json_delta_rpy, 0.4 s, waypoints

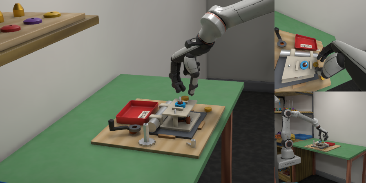R 592 -60 129, -1 0 -100, 94 -35 -1, 34, tips 21 39 176, 33 94 178, 9 94 178, -14 57 94, -30 55 84. Base. Camera -66 1254 659, 52 -78 -34, -84 -53 -6

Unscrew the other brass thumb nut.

{"arm": {"position": {"x": 1.0, "y": 1.9, "z": -29.0}, "rotation": {"roll": 0.2, "pitch": -0.1, "yaw": -0.1}, "thumb": {"thumb_x": 0.0, "thumb_y": 0.8, "thumb_z": 0.0}, "index": {"index_x": 0.0, "index_y": 0.1, "index_z": -0.2}, "middle": {"middle_x": 0.0, "middle_y": 0.1, "middle_z": -0.1}, "ring": {"ring_x": -0.1, "ring_y": 0.0, "ring_z": -0.5}, "little": {"little_x": 0.3, "little_y": 0.0, "little_z": 0.0}}, "base": {"forward": 0.1, "left": 0.0, "turn_left": 0.0}}
